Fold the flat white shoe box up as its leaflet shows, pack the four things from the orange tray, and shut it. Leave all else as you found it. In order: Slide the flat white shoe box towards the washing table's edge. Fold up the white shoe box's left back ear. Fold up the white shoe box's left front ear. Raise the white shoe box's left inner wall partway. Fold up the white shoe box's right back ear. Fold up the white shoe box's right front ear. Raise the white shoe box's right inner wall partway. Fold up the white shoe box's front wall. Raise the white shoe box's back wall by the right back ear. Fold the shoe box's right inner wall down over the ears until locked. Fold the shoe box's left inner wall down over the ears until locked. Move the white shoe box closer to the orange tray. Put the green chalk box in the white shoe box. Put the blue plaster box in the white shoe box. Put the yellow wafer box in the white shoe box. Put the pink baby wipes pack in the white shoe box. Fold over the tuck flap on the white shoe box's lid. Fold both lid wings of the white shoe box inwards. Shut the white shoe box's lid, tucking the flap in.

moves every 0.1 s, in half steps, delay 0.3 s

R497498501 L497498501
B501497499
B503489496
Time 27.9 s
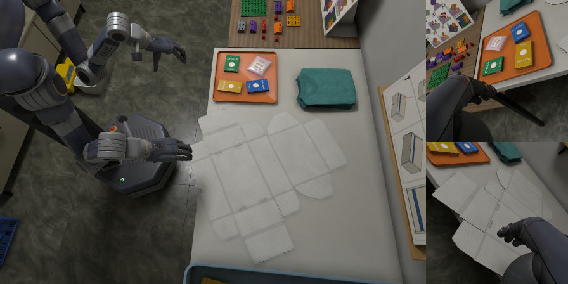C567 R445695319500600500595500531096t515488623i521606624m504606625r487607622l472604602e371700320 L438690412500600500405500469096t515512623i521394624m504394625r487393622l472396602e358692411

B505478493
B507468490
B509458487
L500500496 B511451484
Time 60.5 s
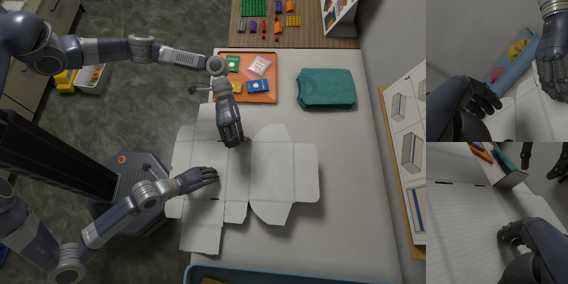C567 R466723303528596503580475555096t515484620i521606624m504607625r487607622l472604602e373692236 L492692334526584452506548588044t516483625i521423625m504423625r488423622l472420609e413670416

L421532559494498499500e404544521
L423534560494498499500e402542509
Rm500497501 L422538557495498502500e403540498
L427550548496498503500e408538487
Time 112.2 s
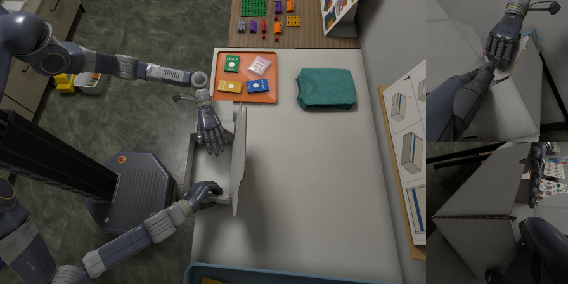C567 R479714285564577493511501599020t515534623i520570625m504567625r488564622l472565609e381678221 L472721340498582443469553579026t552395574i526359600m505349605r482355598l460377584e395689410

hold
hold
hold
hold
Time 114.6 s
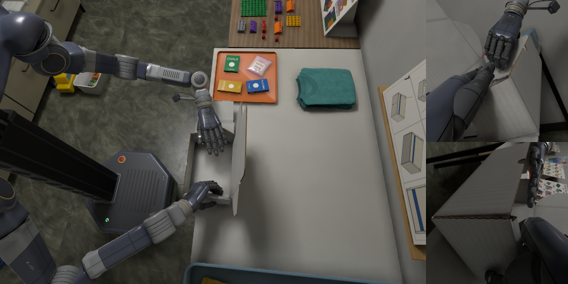C567 R479713284564577492511501599019t515534623i520569625m504567625r488564622l472565609e381678221 L472721340498582443469553579026t551395574i526358599m505348605r482355598l460377585e395689410

hold
Lt501500501
R498498499 Lt504501501
Lt502500501
Lt499500500
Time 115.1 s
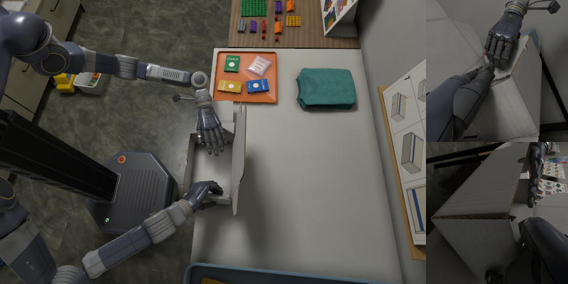C567 R479713284564577492511501599019t515534623i520569625m504567625r488564622l472565609e381678221 L472721340498582443469553579027t551395574i526358599m505348605r482355598l460377585e395689410

R500496500
hold
Lt498499500
Lt497499500
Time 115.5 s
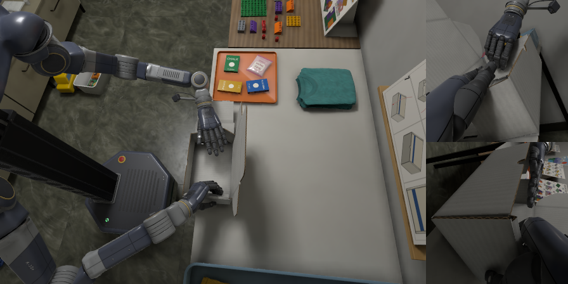C567 R479713284564577492511501599019t515534623i520569625m504567625r488564622l472565609e381678221 L472721340498582443469553579027t553395574i526358599m505348605r482355598l460377585e395689410

hold
Lt499500500
R498500499 Lt502501501
R498506499
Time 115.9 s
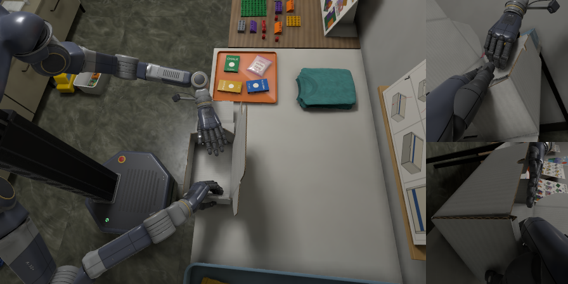C567 R479713284564577492511501599019t515534623i520569625m504567625r488564622l472565609e381678221 L472722340498582443469553579026t549394574i526358599m505348604r482355598l460377585e395689410

R498512499t503521492i501485496m500493497r500498500
R498510499t501507498i500495499m500498499r500499500
R497506501t500499500i500501500m500501500r500501500l500501500 Lt499500500
R497504501i499501500m500501500r500502500
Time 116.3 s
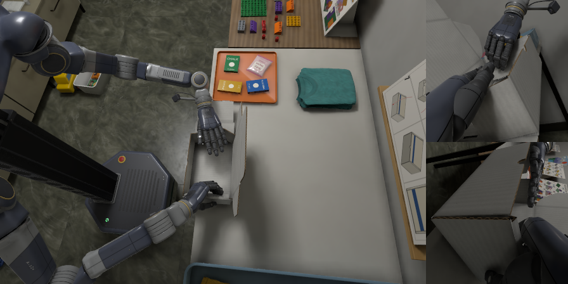C567 R479714284564576492511501599020t515533623i520569625m504567625r488563622l472565609e381678222 L472721340498582443469553579027t552395574i526358599m505348604r482355598l461377585e395689410

R499504502 Ll499500500
R499506502l500501500 Lt498500500
R498510499
R498516499i500498500
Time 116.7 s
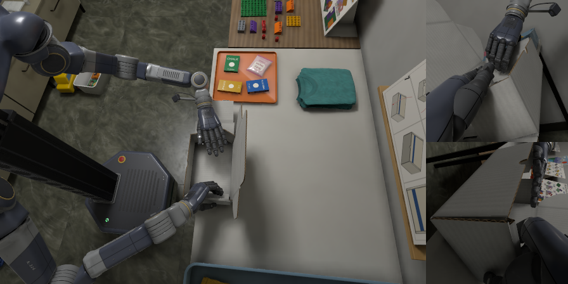C567 R479716284564576493511500599025t516530624i520572626m504569625r488565622l472566609e381679222 L472721340498582443469553579026t551395574i526358599m505348604r482355598l460377585e395689410

R499520502t500503499 Ll500500499
R500520500i500497499 Lt500500501
R498520499t501504499
Rt501501500i502496499r500499499 Ll500501501
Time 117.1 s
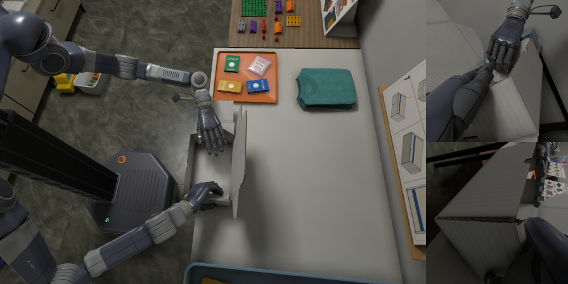C567 R479718285564576493511500599026t515530623i519572626m504569625r488566622l472566609e380680223 L472721340498582443469553579026t549394574i526358599m505348604r482355598l460377585e395689410

R498512499t502506499i502495499m500498499r500498499 Li501497497l500500501
Rt502512497i501492499m500496499r500497499
Rt503516496i500491499m500496499r500498500
Rt503515496
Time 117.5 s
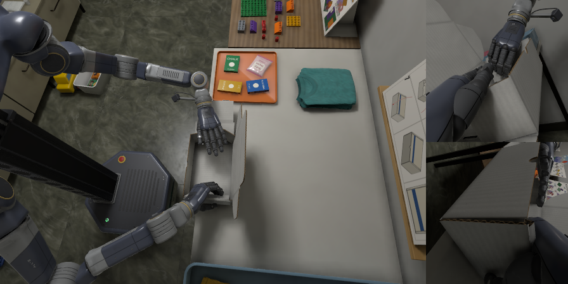C567 R479719285564577493512500599026t514529624i521571625m504569625r488565622l472566609e380680223 L472721340498582443469553579027t550394574i526357598m505348604r482355598l460378585e395689410

Rt503512497 Li500501500
R500500500500500500500t502508498i500495499m500498500 Ll501500499
Li500501501
Rt502509498
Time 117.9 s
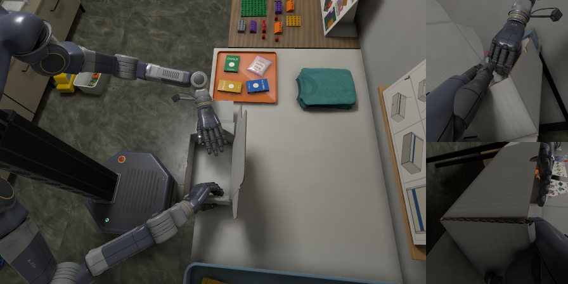C567 R479719284564577492512500599022t514531623i521570625m504568625r487564622l472566609e380680223 L472721340498582443469553579027t549394574i527356596m505348604r482355598l460377585e395689410

Rm500498499 Lm500497496
R498500499500500500500t502510498i500493499m500497499r500498499l500499500 Ll500500501
hold
R500500500
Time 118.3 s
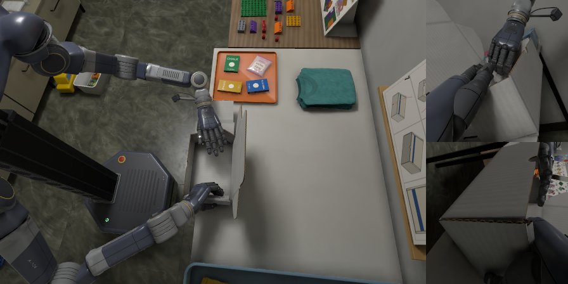C567 R479719284563577492512500599023t515531624i521570625m504568625r487564622l472566609e380680223 L472721340498582443469553579027t550394574i527357597m505348604r482355598l461377584e395689410

Lm500498498l499500500
Lm500497496
Lm500498497
Lm500498498
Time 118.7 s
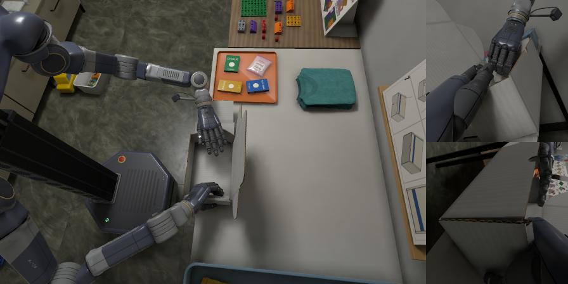C567 R479719284563577492512501599023t515531624i521570626m504568625r487564621l472565609e381680223 L472721340498582443469553579027t550394574i527357597m505347603r482355598l460377585e395689410

Lm500501501
Lt499500500m500501501
Rt501506498i500496499m500498499r500499500
Rt500501500i500499500m500499500r500499500
Rt500499500i500501500m500501500r500501500l500502500
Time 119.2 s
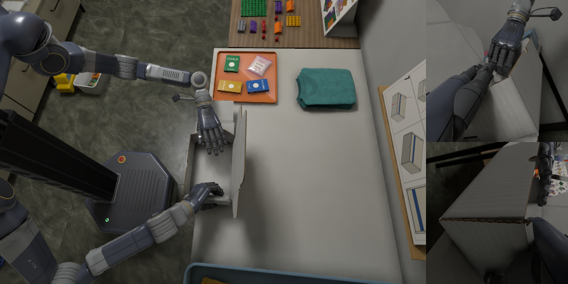C567 R479719284563577492512501599023t515531624i521570626m504568625r487564621l472565609e381680223 L472721340498582443469553579028t549394574i527357597m505347602r482355598l460377585e395689410

R498500499t500497500i500503500m500503500r500503500l500503500
Rt500497500i500504500m500504500r500504500l500505500
Rt500492500i500504500m500505500r500508500l500508500 Ll501501500
Rm500505500
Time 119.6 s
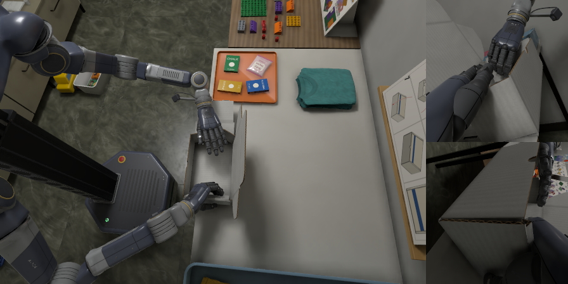C567 R479719285563577492512500599028t515528624i521573626m504570625r487566622l472568609e380680223 L472721340498582443469553579028t549394574i527357597m505347602r482355598l460377585e395689410

Ri500501499
Rm499500500
Ri500499499m500498500 Ll499499500
R500502500i500498500
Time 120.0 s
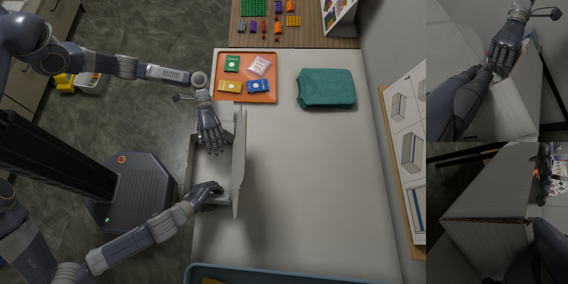C567 R479719284563577492512500599039t515522624i521577626m504575625r487573622l472575609e380680223 L472721340498582443469553579028t549394574i527357597m505347602r482355598l461378585e395689410

R498510499501498498500i500497500
R498514499m500499500
Ri500497500
hold
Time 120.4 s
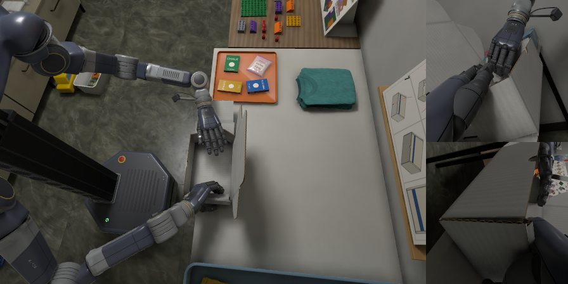C567 R479719285563577493512500599039t515521624i521576625m504574625r487573622l472575609e380680223 L472721340498582443469553579028t549394574i527357597m505347602r482355598l460377585e395689410

hold
L501500498
Ri501498500 L504492493499498502500
L505484485l501500500
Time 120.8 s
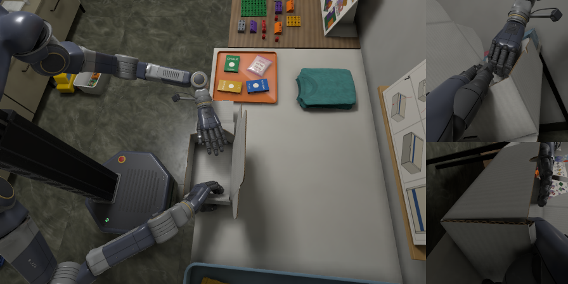C567 R479720285563578493512500599038t515521624i521575625m504573625r487573622l472575609e381680223 L472721340498582443469553579028t549394574i527357597m505347602r482355598l460377585e395689410

L504484488499498502500
Ri500499500 Lt503500500
Lt505501500
Lt506502500l499500500
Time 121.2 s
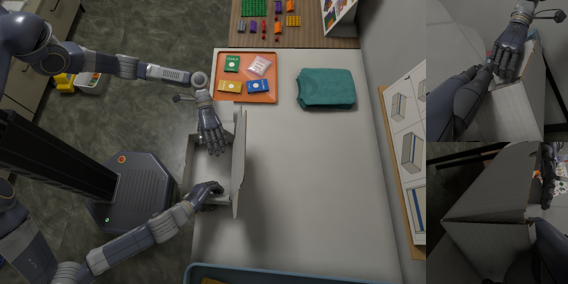C567 R479720285562578493512500599038t515521624i521575625m504573625r487573622l472575609e381680223 L473719338498582443468553578028t549394574i527357597m505347602r482355598l461377585e396688410

L498498499499500497500
L499498506501500485500
L502500514502500474500t501500500
L503508513501500480500
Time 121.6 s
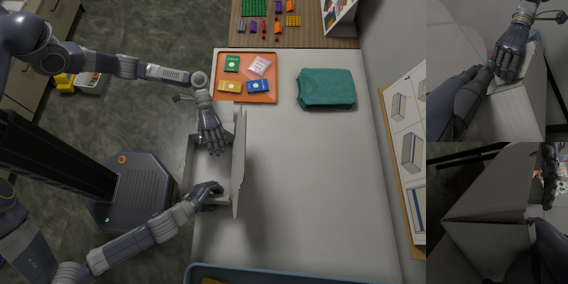C567 R479720285562578493512500599038t515521624i521575625m504573625r487573622l472575609e381680223 L473719338500582443469554578029t555396574i527357597m505347602r482355598l460377585e395689410

L502516505499500488500
L506514501
L512512499t501501500
R499510497 L515512496502500501500t501501501
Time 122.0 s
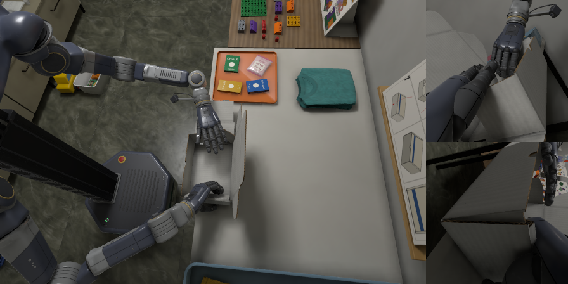C567 R479720285562578493512500599038t515521624i521575625m504573625r487573622l472575609e381680223 L474720341510581443476558578029t556396574i527357597m505347602r482355598l460377585e392691409

L513512496501500503500t501501501
Ri499499500 L504512496498500508500
L495512497497498514500
L491514496495500518500t498500502
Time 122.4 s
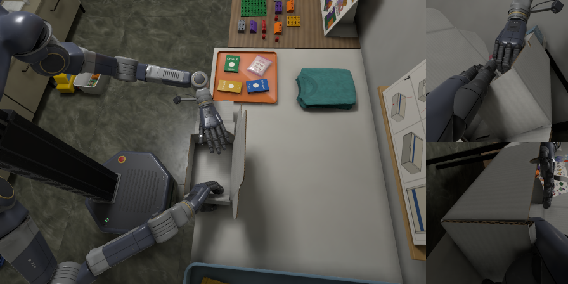C567 R479720285562578493512500599038t515521624i521575625m504573625r487573622l472575609e381680223 L477721340509582443475557578029t557396573i527357597m505347602r482355598l460377585e395690409

L491516496495500520500
L491518500498500517500l500502502
L492520503t500501501l500503503e504496504
Ri501499499 L494522504499500511500l499503504
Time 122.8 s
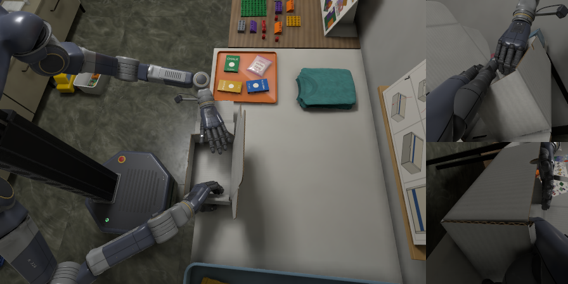C567 R479720285562578493512500599038t515521624i520575626m504573625r487573622l472575609e381680223 L476721340502580440470558576030t556396575i527357597m505347602r482355598l460375582e396689408

L494522504t500500501l499502503
L492522503
Rt501501500r500497500l500498500 Ll499505505
Rt501505499i500498500m500499499r500496500l500496500 L495520497t501501500l498505506
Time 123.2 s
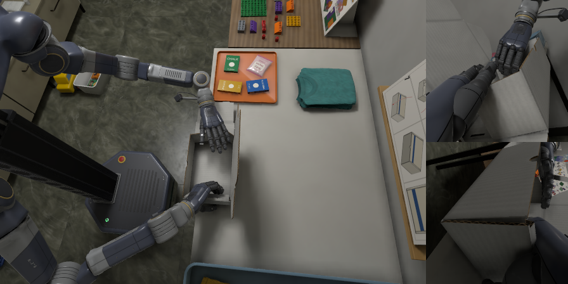C567 R479720285562578493512500599038t515521624i521575625m504573625r487573622l472575609e381680223 L475721341501580440468557576030t555396575i527357597m505347602r482355598l461375582e396689409

Rt501510498i500496500m500497499 Lt501501500l498505505
Rt501510498i500495500 Ll498504505
Rt500506499r500499500 Lt500500501
Rt500502500r500498500l500498500
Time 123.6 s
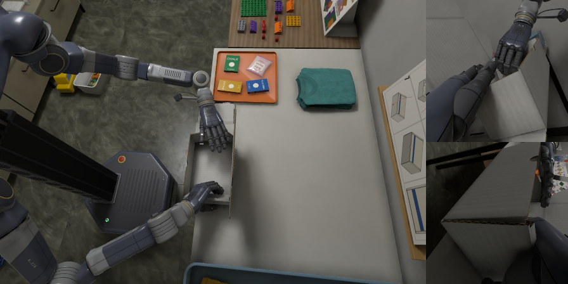C567 R479720285562578492512500599033t515525623i521574625m504572624r487570622l472572609e381680223 L475721341500580440468557576029t554396574i527357597m505347602r482355598l461377584e396689409

Rt500500501i500498500m500499501 Ll498504504
Rt500499501r500498500 Lt501501500
Rt500499500i500499500r500498500l500499500 Lt502501500
Rt500499500m500499500r500498500l500498500 L499522497
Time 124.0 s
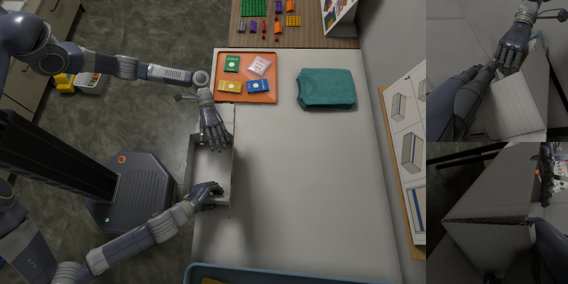C567 R479720285562578492512500599028t516529623i521572625m504570624r487568622l472570609e381680223 L474721341501580440468557576029t555396574i527357597m505347602r482355598l460377585e396689409

Rt500502500i500498500m500498500r500498500
R499508497500498496500t501512497i500493499m500496499 Lt502501501
R501508498500496496500t502523493i499486497m500493498 L497520496
Rt503529488i499483495m500491497 Ll498502502
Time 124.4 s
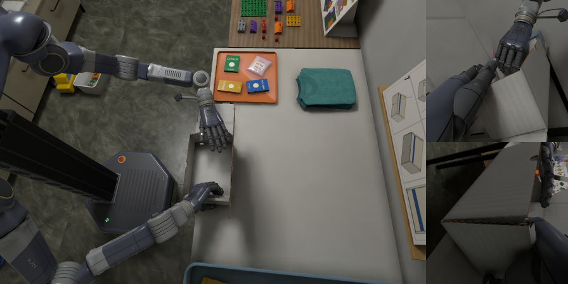C567 R479720285562578492512500599028t515527624i521572625m504569625r487566622l472568609e381680223 L475721341501580440468557576029t556396574i527357597m505347602r482355598l460378586e396689409

R500508500500494496500t503528488i499487496 Lt500501501
Rt503530487i500491498m500494499r500497500l501497500 Lt500501501
R500508500504494496500t502530487i500495499l501496500 Lt499501501
R498508499r500497500
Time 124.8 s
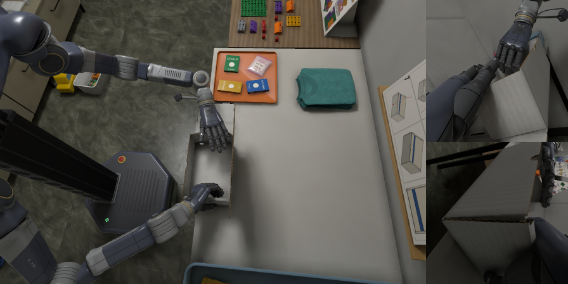C567 R479720284562578492511502599012t516533623i520559622m504561623r487565622l472568609e381680223 L475721341501580440468557576030t557396574i527357597m505347602r482355598l460378585e396689409

R499508497 L497522496500502509500t500501501
R499510497
R498510495 Lt501500501
Rm501498499
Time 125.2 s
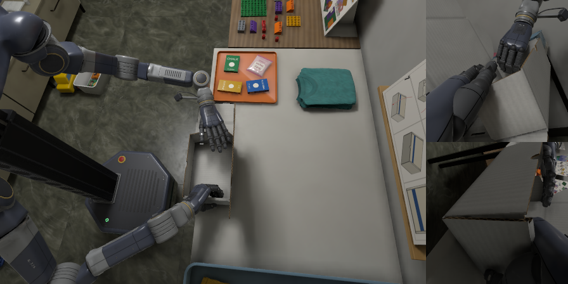C567 R479720284562578491512502599009t516535623i521559623m504559623r487562622l473564609e381679223 L475721341500580440468557575030t555396574i527357597m505347602r482355598l460377585e396689409

Rt501527487
Rm500497498
R500510496 Lt500501501l499502503
R498508495
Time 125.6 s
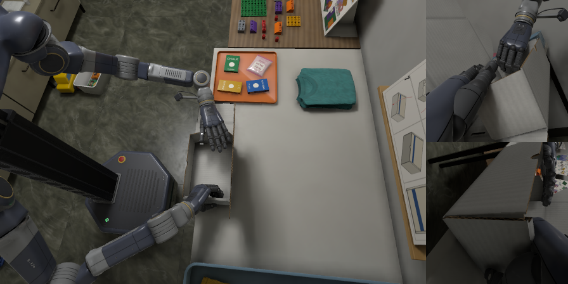C567 R479720284562578491512502599009t516536623i521559623m505559623r487562622l473564609e381679223 L475721342500580440468557575030t557396574i527357597m505347602r482355598l460377585e396689409

Lt499500501
Rt501529487i500492498m501493498r500497500l500497500 L496522496t499500501l499503503
R499508493
Ll499504505
Rm500493497 Lt498500500
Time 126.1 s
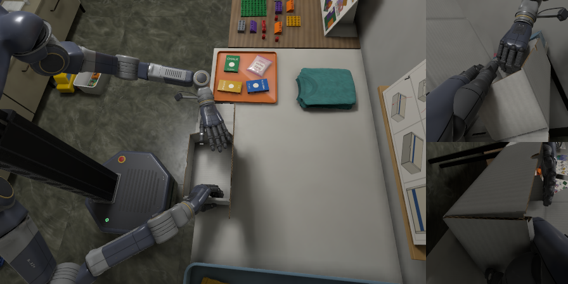C567 R479720283562578491512503599008t516536623i521559623m504559623r487561622l473563609e381679223 L475721342501580440469558576030t557397575i527357597m505347602r482355598l460375583e396689409

Ll499504504
Lt499500500l498503503
Lt498499500
Lt500500501l498503502
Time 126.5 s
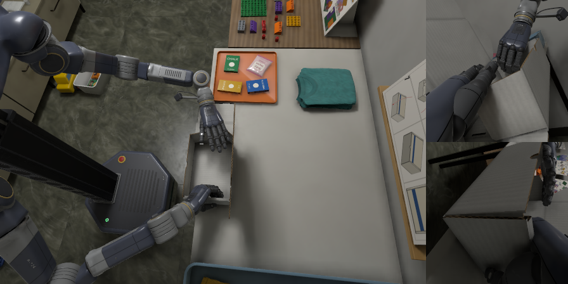C567 R479720283562578491512502599007t516537623i521559624m504558623r487559622l473561609e381679223 L475721342501580440469557576030t554396575i527357597m505347602r482355598l460377585e396689409

R500512496t500519492i500496499m500496498 Lt499500501
R499518497t500505499i500499500m500499500 Lt500500501
R498524499t500501500 Lt500500501l500504504
Lt501501501l500503503
Rt500508498i500502501m500502501r500498500l500498500
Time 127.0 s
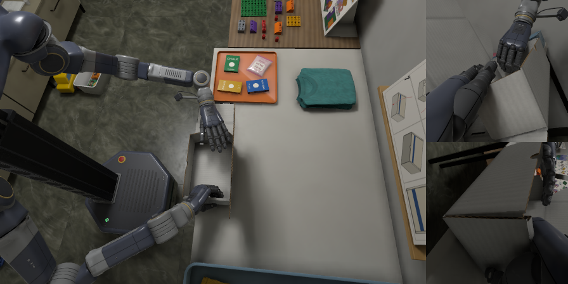C567 R479720283562578491512502599007t516536623i521558624m504558623r487559622l473561609e381679223 L475721342500580440468557576029t555396574i527357597m505347602r482355598l459378586e396689409

Rt501522493i499496499m500499500 Lt498500501
Rt503533486i499489496m500496499 Lt500501501
Rt504534484i499488495m500494498 Lt500500501l500501502
R501522498502492492500t504533484i500488495r501495498
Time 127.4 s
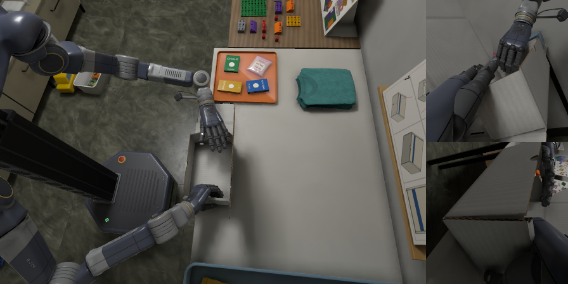C567 R479720284562578492511501599009t516534624i521558624m504558624r487557622l473559609e381679223 L475721342500580440468557576029t556396574i527357597m505347602r482355598l460379586e396689409

R501516498496492494500 Lt500500501
R501512498495492493500
R500510500499492493500 Ll499502503
Rt503531485
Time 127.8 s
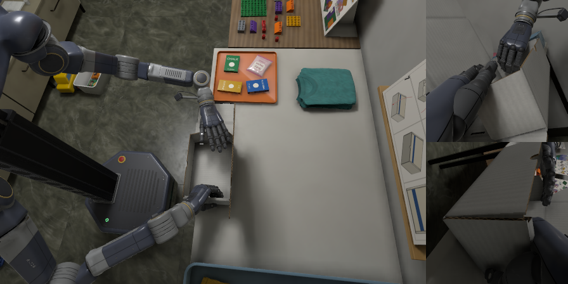C567 R479720283561578490512503599005t516536624i521556624m504557624r488557622l473559609e382679223 L475721342500580440468557576029t556396574i527357597m505347602r482355598l461378585e396689409

Lt501501501l499502502
Rr500497499 Lt501501500
R501502498500500500500
Lt499500500l499502503
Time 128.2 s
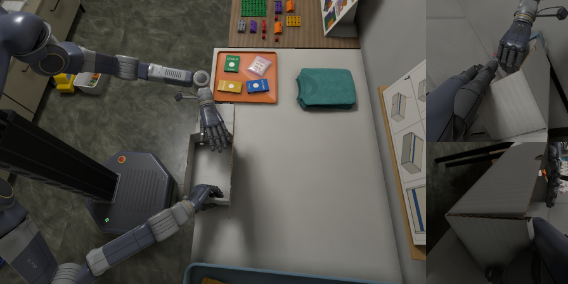C567 R479720283562578488511507599004t516537624i521556623m504556624r488556621l473559609e383679223 L475721341501580440468557575030t556396575i527357597m505347602r482355598l460377585e396689409

Lt499500501l499503504
Ll498503504
Ll498503503
R500500500500500500500 Lt500500501
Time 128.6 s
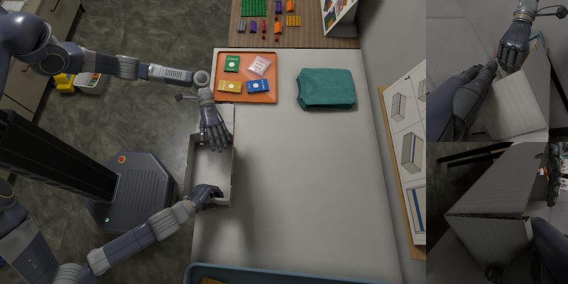C567 R479720283561579487511508599004t516538624i522557624m504557624r488556621l473559609e383678223 L475721341501580440468557575030t555396574i527357597m505347602r482355598l461376584e396689409

Ll498504505
Ll498504504
Lt501501500l498502502
Rt501520492i499492497m500496498r500497499 Lt501500500l498502501
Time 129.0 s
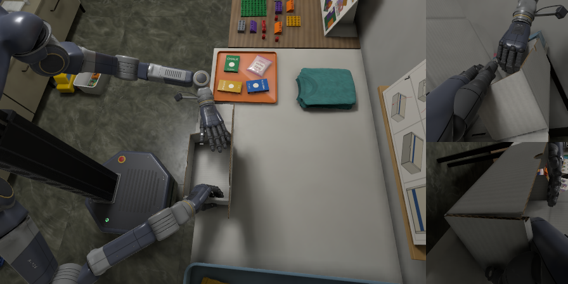C567 R479720283560579487511508599004t516538624i522557624m504557624r488556621l473559609e384678223 L475721341501580440469558576030t556396575i527357597m505347602r482355598l460377586e396689409

Rt500505499i500498500m500499500r500499500 Lt500501500l499502502
Rt500499500i500501500m500501500r500501500l500501500 Lt500500501
Rt500499500i500502500m500502500r500502500l500502500 Lt500500501
Rt500500499 Lt500500501
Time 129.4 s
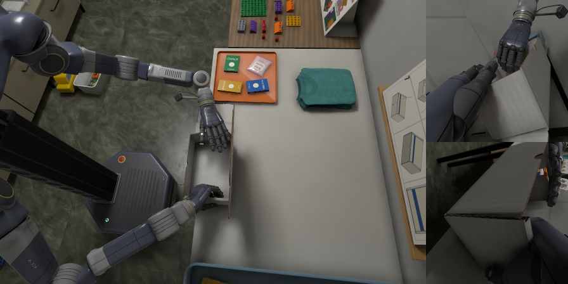C567 R479720283560579487511508599005t516537624i521557624m504557624r487557622l473559609e383678223 L475721341501580440468557575029t556396574i527357597m505347602r482355598l459377585e396689409

hold
Lt501501500
hold
Lt501501501l501500499
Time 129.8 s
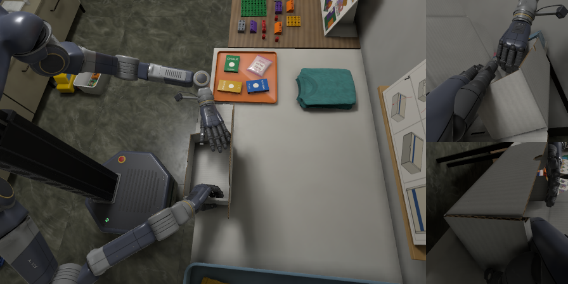C567 R479719283560579487511508599009t516535624i521560624m504559624r487558622l473561609e383678223 L475722341500580440468557576029t556396574i527357597m505347602r482355598l460378586e396689409

Lt500501502l501498498
hold
R500504500t499498500i500504501m500498501r500495500l500496500 Lt501502502
R499510502506498496500 Lt502502502
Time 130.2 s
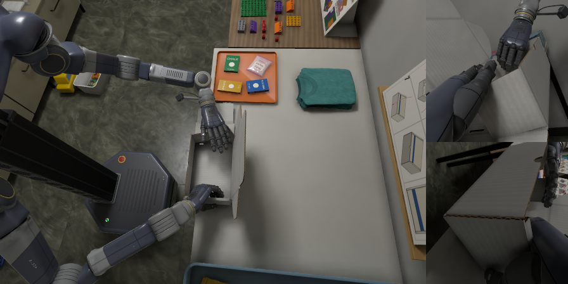C567 R479720283560579487511508599009t516535624i521560624m504559624r487559622l473561609e383678223 L475722341497580440466556575028t554395573i527357597m505347602r482355598l460378586e397688409

R497514501510496494500t499498501m500497501r500497500l500496500
R496514498510496494500t499499501m500496501r500501500l500496500 Lt503502502
R497516496507496495500i500501500m500495500l500496500 Lt501502503
R498520495m500495500 Lt501502503
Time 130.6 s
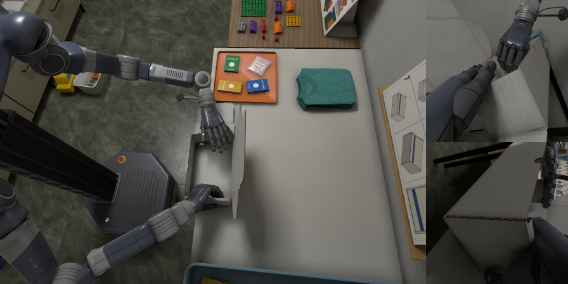C567 R479720284562578491510504599013t515532624i521563625m504557625r487555622l473557609e382679223 L475722341497580440466556575029t554395574i527357597m505347602r482355598l460377586e397688409

R498524495503496495500t501506499i499500500m500500499r500499500l500502500
R499528493t501510498i499497500m500500499 Lt501502502
R499530493t502515496i500495499m500499499r501498499
R500534496i500495499m500498499r501498499
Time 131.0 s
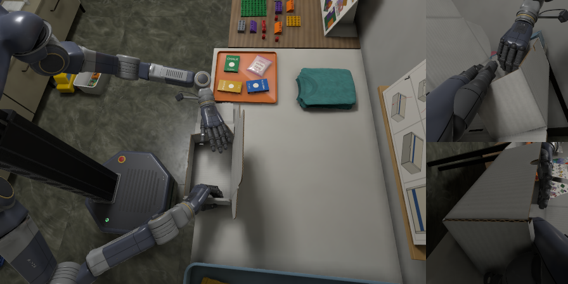C567 R479720284562578493510500600013t514530625i521564625m504553626r487557622l473554609e381680223 L475722341497580440466556576030t556396575i527357597m505347602r482355598l460377586e397688409

R500536496t502514496 Lt501501502
R498536495
Lt500501501
Lt500501501
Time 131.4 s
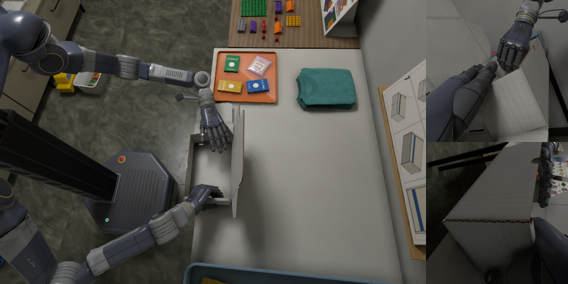C567 R479720284561579493511501599008t514533625i521559624m504554625r488554621l473556609e381680223 L474722341497580440466556576030t555397575i527357597m505347602r482355598l460377586e397688409

hold
Lt500501502
hold
hold
